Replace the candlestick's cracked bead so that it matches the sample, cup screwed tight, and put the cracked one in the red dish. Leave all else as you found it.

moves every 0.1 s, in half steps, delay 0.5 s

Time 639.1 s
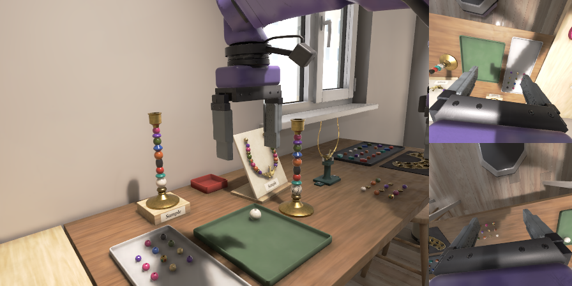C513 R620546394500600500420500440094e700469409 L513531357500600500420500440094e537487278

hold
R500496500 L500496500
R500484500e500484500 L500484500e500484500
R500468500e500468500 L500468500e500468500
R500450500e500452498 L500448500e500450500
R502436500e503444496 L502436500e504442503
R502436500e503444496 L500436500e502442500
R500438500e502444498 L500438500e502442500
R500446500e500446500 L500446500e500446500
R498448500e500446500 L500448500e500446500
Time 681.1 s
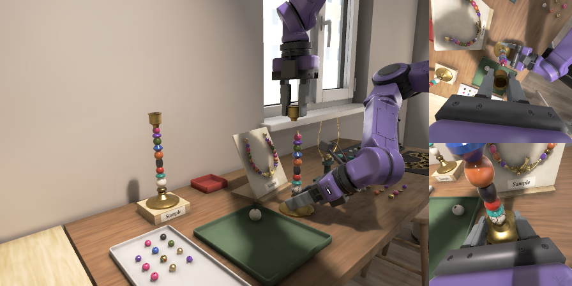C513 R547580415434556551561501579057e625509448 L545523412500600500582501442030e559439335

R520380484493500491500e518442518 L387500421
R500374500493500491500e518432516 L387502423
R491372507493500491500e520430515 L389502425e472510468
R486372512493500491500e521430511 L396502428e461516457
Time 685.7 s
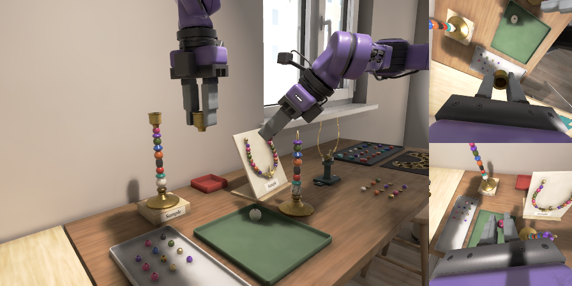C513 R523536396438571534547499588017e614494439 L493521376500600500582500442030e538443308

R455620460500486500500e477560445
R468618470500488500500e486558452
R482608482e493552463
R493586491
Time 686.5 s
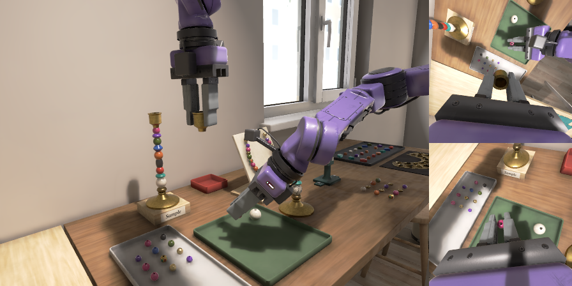C513 R506571382434571523532499595017e605511423 L493521376500600500582500442030e537442308

hold
hold
R500500500500500500519
hold
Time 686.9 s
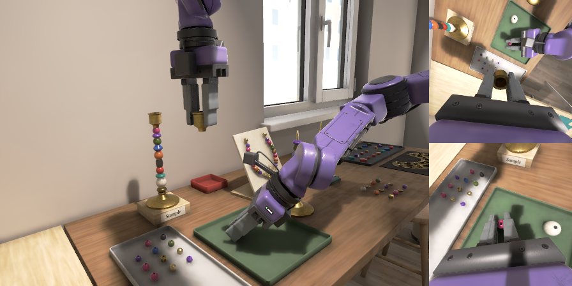C513 R505581381433571522531499595017e604516420 L493521376500600500582500442030e537443308

hold
hold
R502486500
R504460501
R518434504500504502500e508472529
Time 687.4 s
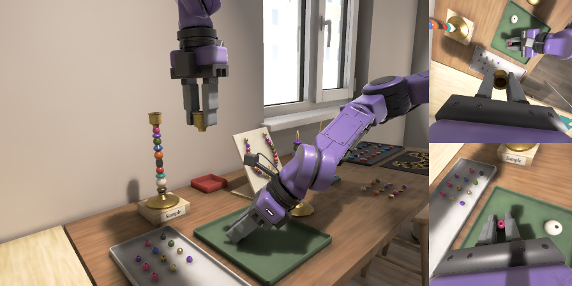C513 R506581381433571522531499595036e604516420 L493521376500600500582500442030e537443308

R543416514500508500500e518466549
R570412521500512500500e530466564
R591414528500516500500e535464569
R603420530500518500500e540464568
R609424530500520500500e542464564
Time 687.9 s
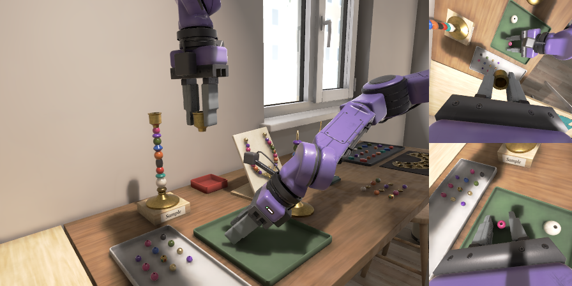C513 R506579381433571522531499595036e604515420 L493521376500600500582500442030e537443308

R611428531500520500500e541460558
R611428533500520500500e542460552
R611428533500520498500e542458548
R610428535500520498500e544452546
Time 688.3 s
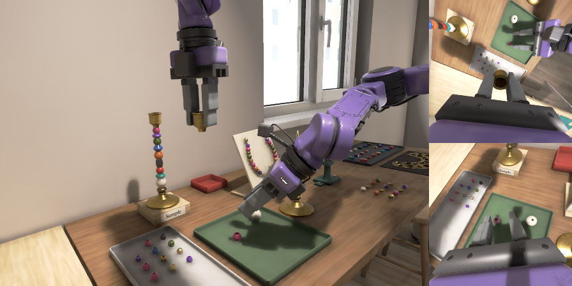C513 R517564384434571526537500593036e610508432 L493521376500600500582500442030e537442308

R607434544500520498500e549450545 Le500500500
R599442561502522498500e559452546
R572458580502520498500e568466549
R534478597500518498500e571486546
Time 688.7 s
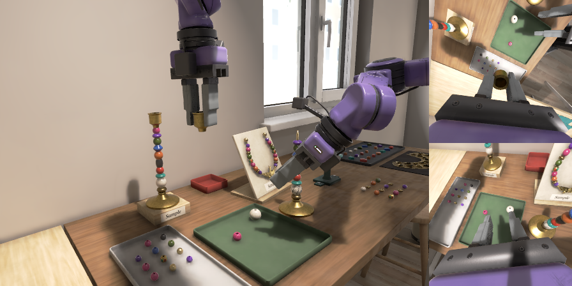C513 R535552389437570533547501588036e617502442 L493521376500600500582500442030e537442308

R494490596e556504534 Le500494502
R465500580e536514521
R454498557e511512506
R459502537502502500500e500510500
